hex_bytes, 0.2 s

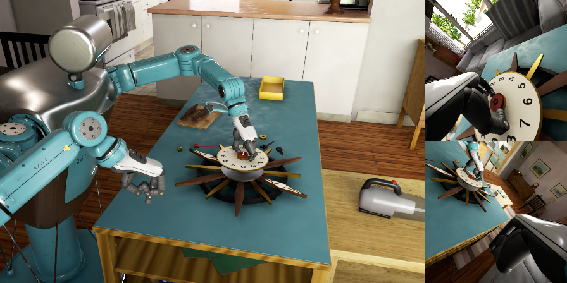R -140 493 652, 0 100 0, 97 0 23, 0, tips 21 44 80, 17 48 125, 6 43 74. L 105 580 993, 0 100 1, -54 0 84, 20, tips 17 -23 107, 17 -70 108, 7 -45 63. Base. Camera 655, 1 47 88, 100 -1 0

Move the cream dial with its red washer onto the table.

800800800800800800FFF8008008008008008008008008007FE80279A800800800F47800800800800800800800800800800800800
